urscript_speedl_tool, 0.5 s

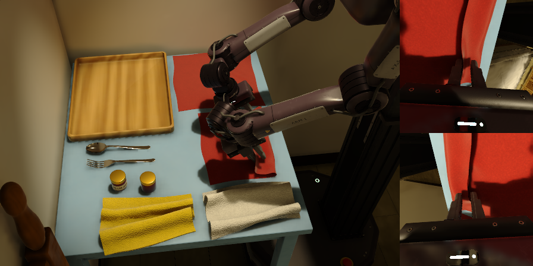R 150 1003 949, 52 85 6, -85 52 -10, 16. L 167 1010 794, 52 85 6, 84 -53 10, 16. Base. Camera 1039, 0 75 66, 100 0 0

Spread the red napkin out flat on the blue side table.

speedl(in_tool([0.001, 0.058, -0.047, -0.28, 0.00, 0.00]), a=5) # right
rq_move(179) # right
speedl(in_tool([0.001, -0.058, -0.050, 0.28, 0.00, 0.00]), a=5) # left
rq_move(179) # left
set_base([0.000, 0.000, 0.000])
